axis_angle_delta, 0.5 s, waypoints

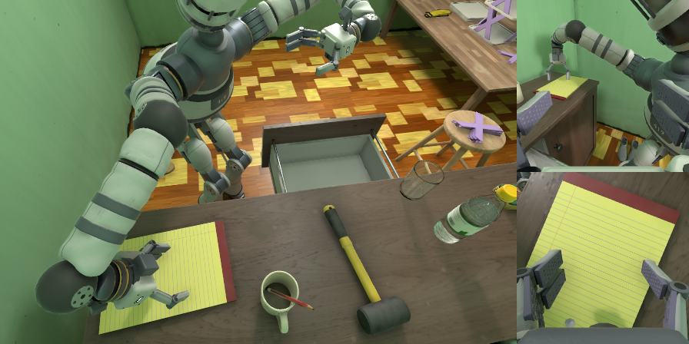R 378 -497 52, 9 43 -90, 95 -31 -5, 98. L 324 69 255, -37 -93 -7, -93 37 5, 120. Camera 605 -507 650, -32 46 -83, 80 60 2

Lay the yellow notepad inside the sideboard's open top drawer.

right position: 0.0 0.1 -2.9; rotation: 0.13 -0.23 -0.96 0.1
left position: 2.9 -3.1 0.1; rotation: 0.07 0.82 0.57 12.1; gripper: 10.8
